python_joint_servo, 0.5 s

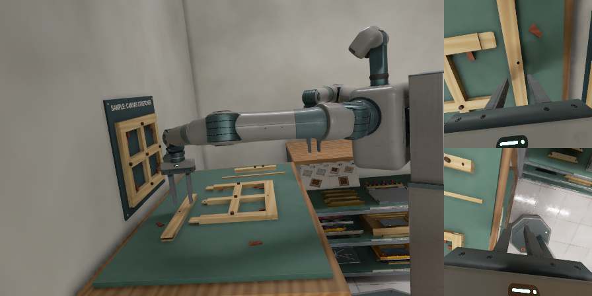R joints 98 39 -87 137 100 -91 147, 411 -148 974, 1 0 -100, -76 -65 -1, 33. L joints 100 59 -108 78 -83 82 -37, 649 521 901, 0 0 -100, 81 58 0, 52. Torso joints 654. Base. Camera -336 1301 1314, 68 -72 -17, -74 -67 -12
right.servo_j([1.715, 0.689, -1.513, 2.388, 1.745, -1.591, 2.573])
right.gripper.move(0.033)
left.servo_j([1.753, 1.024, -1.888, 1.353, -1.444, 1.434, -0.647])
left.gripper.move(0.052)
torso.move(0.654)
base.move(0.000, 0.000, 0.000)

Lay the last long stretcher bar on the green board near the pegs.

left.servo_j([1.720, 1.022, -1.890, 1.350, -1.453, 1.401, -0.647])
